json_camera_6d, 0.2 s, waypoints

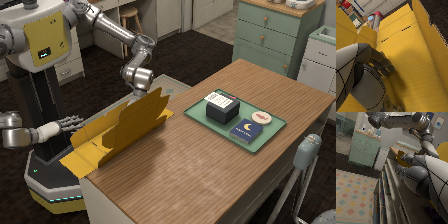R -469 105 1457, 24 39 89, 79 -61 5, 40, tips 30 104 102, 29 155 105, 5 166 110, -27 156 105. L -161 68 1479, 1 80 60, 43 -55 72, 74, tips 11 -5 133, 24 -95 135, 6 -95 135, -12 -96 131. Base. Camera 1822, -1 -79 -62
{"right": {"position": [-0.469, 0.105, 1.457], "rotation": [-0.566, -0.691, 0.450, 0.790, -0.611, 0.055], "gripper": 0.040, "thumb": [0.030, 0.104, 0.102], "index": [0.029, 0.155, 0.105], "middle": [0.005, 0.166, 0.110], "ring": [-0.027, 0.156, 0.105]}, "left": {"position": [-0.161, 0.068, 1.479], "rotation": [-0.903, -0.250, 0.350, 0.430, -0.551, 0.716], "gripper": 0.074, "thumb": [0.011, -0.005, 0.133], "index": [0.024, -0.095, 0.135], "middle": [0.006, -0.095, 0.135], "ring": [-0.012, -0.096, 0.131]}, "base": [0.000, 0.000, 0.000]}

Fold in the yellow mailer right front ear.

{"right": {"position": [-0.489, 0.108, 1.448], "rotation": [-0.566, -0.695, 0.444, 0.792, -0.607, 0.059], "gripper": 0.039, "thumb": [0.030, 0.105, 0.102], "index": [0.029, 0.155, 0.105], "middle": [0.005, 0.165, 0.109], "ring": [-0.020, 0.156, 0.105]}, "left": {"position": [-0.161, 0.079, 1.491], "rotation": [-0.902, -0.261, 0.345, 0.432, -0.542, 0.721], "gripper": 0.072, "thumb": [0.011, -0.007, 0.134], "index": [0.024, -0.094, 0.135], "middle": [0.006, -0.095, 0.136], "ring": [-0.012, -0.097, 0.131]}, "base": [0.000, 0.000, 0.000]}
